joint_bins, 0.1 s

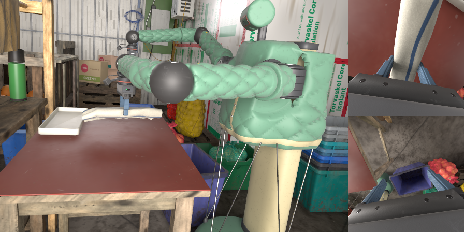R joints 12 112 -14 108 110 -82 12, 567 -684 236, 0 0 -100, 0 -100 0, 110. L joints 90 25 -89 111 -90 91 -86, 659 -60 102, 0 0 -100, 15 -99 0, 60. Torso joints 579. Base. Camera 771 1136 386, -27 -93 -24, -96 26 9

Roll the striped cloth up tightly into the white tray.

128 128 128 128 128 128 128 255 128 125 128 124 128 128 141 125 128 128 128 128
